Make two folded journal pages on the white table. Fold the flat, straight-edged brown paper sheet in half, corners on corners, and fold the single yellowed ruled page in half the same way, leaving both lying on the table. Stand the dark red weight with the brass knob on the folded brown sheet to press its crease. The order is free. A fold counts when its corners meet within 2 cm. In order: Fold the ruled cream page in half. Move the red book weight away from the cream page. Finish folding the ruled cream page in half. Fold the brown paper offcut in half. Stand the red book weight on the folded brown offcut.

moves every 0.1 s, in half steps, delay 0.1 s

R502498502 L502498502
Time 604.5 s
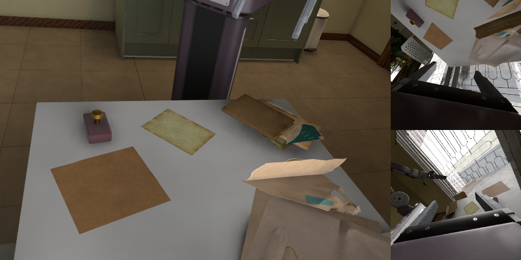C537 R437570477576507435439544433110e407505529 L539557409470573439591504459110e552462494

R502502502 L502502502
R500510500e500512500 L502510500e500512500
R500522500e500524500 L500522500e500524500
R500532500e500534500 L500532502e500536502
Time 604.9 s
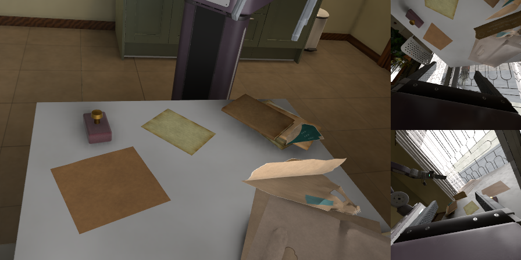C537 R437571477576507435439544433110e406506529 L539559409470573439591504459110e552463494

R502540502e500542500 L500542502e500540498
R502550502e498550498 L502552502e503544491
R502548502e498548498 L502550502e501544492
R500546500e498546500 L502546500e501542496
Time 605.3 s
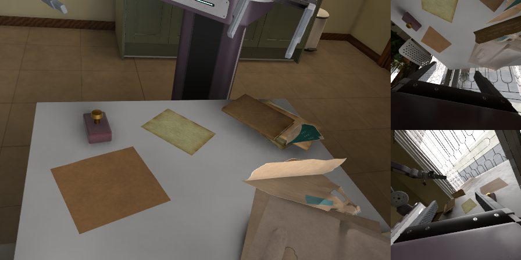C537 R438581477576507435439544433110e406515529 L539569409470573439591504459110e552471493

R500542500e500544500 L500542500e500542498
R500538502e500540500 L500538502e500542502
R502538502e500538500 L500538502e500540502
R502538502e500538500 L502538502e500540502
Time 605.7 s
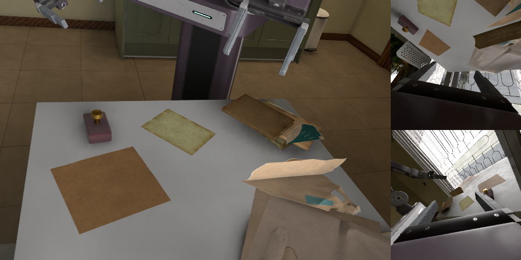C537 R437590477576507435439544433110e406525529 L539578409470573439591504459110e552480493

R502540500e500540500 L502540502e500542500
R500540500e500542500 L502542502e500542500
R500538502e500540500 L500540502e500542502
R502538502e500540500 L500538500e500542502
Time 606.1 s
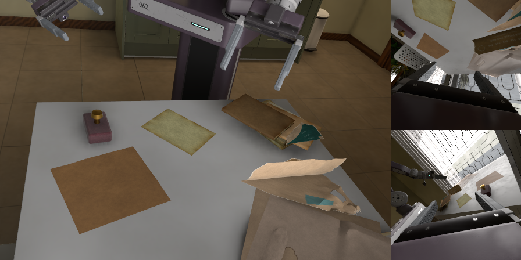C537 R437599477576507435439544433110e406534529 L539587409470573439591504459110e552489493

R502540502e500540500 L500538500e500542502
R500542500e500542500 L502542502e500542500
R500542500e500542500 L502542502e500542500
R502542502e500542500 L502542500e500542498
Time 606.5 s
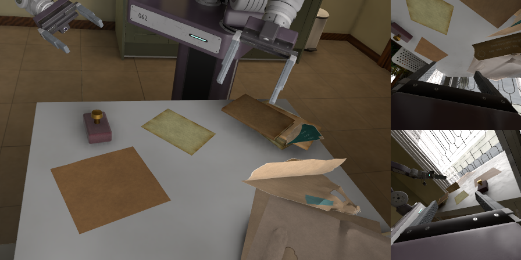C537 R437608477576507435439544433110e406542529 L539596409470573439591504459110e552498493

R502538502e500540500 L500540500e500542500
R500536502e500538500 L500538502e498542502
R500532500e502534502 L500532502e499540508
R500524500e504526501 L502522502e498534511
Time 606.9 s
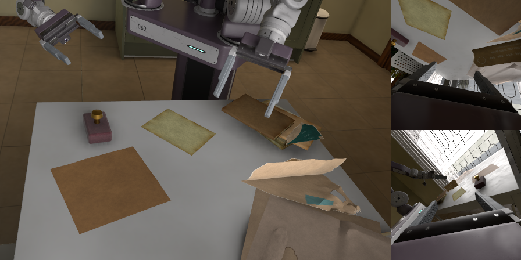C537 R437617477576507435439544433110e406551529 L539604409470573439591504459110e552507493

R502512502 L502512502e499520506
R502502502
hold
hold
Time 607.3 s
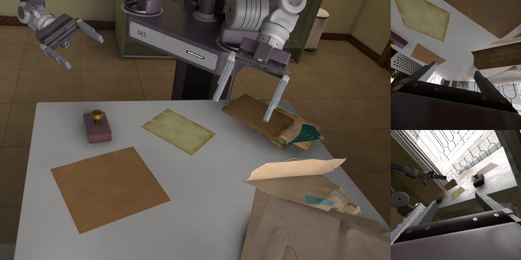C537 R438619477576507435439544433110e407555529 L539606409470573439591504459110e552511495

L500500500
hold
R508500499507498503500 L495502505500508500500
R519502495517496505500 L485510509500520498495
R533502490528494511500 L476516514499534496500
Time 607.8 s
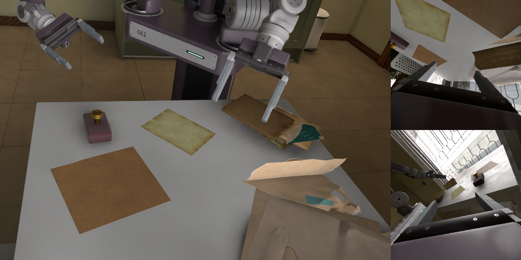C537 R439619476576510436439545434110e407554529 L538607410467573440589503455110e552511494

R544502486538494518500 L465522520501544496474
R552502483541494525500 L460524525501552496500
R554504483540492530484 L456524528501554496479
R554504483538494532500 L456522530501554496500
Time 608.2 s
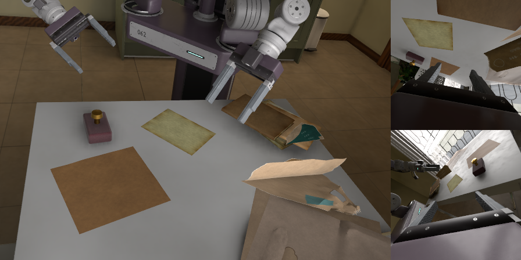C537 R448620473575538446435552445110e418539525 L530612414452575454570501428069e553513487

R554504483535496537467 L456520530501554496479
R558504482529498540500 L458520530501554496500
R563504477526500542478 L460522529501552496479
R570504472520504545500 L460524529501552496500
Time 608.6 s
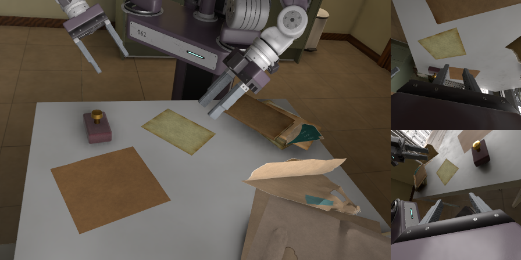C537 R460621469562568461422545456063e439524523 L521617420441578476536499407027e554516479

R576506469514508546479 L462526527499554496480
R581508464505512542500 L466528526499554496500
R582510459498516537479 L468530526501552494500
R586512457491520530500 L470534526501552494500
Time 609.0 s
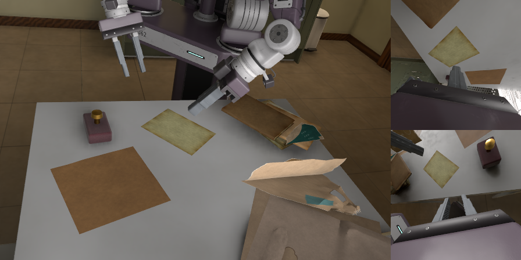C537 R477623461534587464409520464020e461516526 L513623425440580501498499400000e552521469

R586514457484524525486 L474538523501552496500
R573514465483522517500 L481534518500540498500
R558508472483516509500 L488526512500520498500
R549506475484514503500 L491518508500508498500
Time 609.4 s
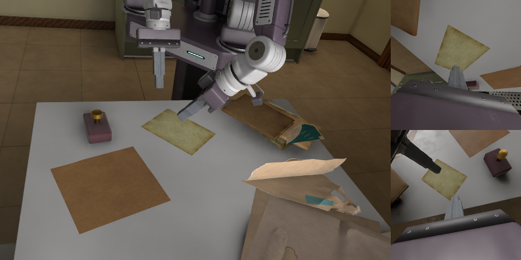C537 R494626453512587452402501478000e475516525 L508630429446582520466500406000e547527459

R543506478484512503500 L491516508
R550508473480514501500 L493514505498502500500
R569514464471520499500
R577516462467522496500 L500500502500500500500
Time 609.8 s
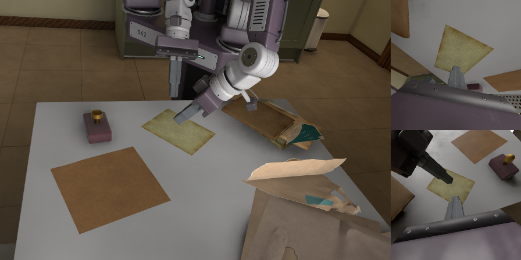C537 R504629447504580440401497489000e484520520 L506634430447582521463500407000e546530457

R564514471471516495500
R542508483479510496500
R517502493489504496500
hold
